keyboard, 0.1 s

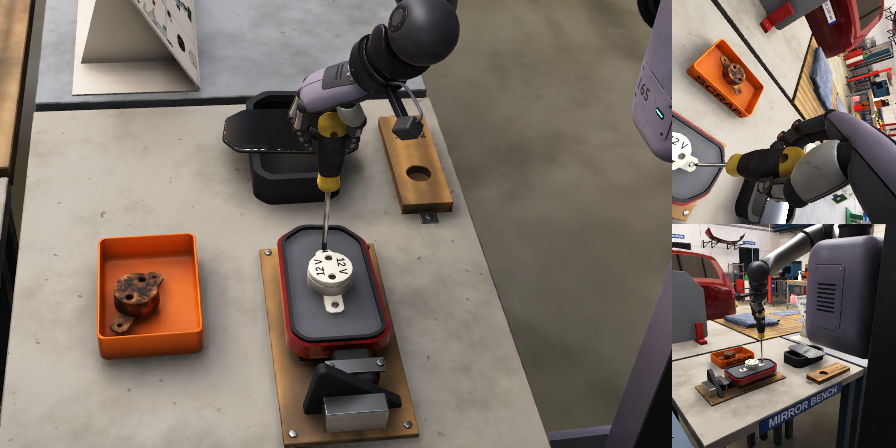R 33 738 963, 7 97 23, -99 3 17, 25, tips 10 17 104, 20 54 104, 4 55 103, -8 36 47. Base. Camera 969, 4 67 74, 100 -6 0

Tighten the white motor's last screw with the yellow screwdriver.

> d1 e12 x15
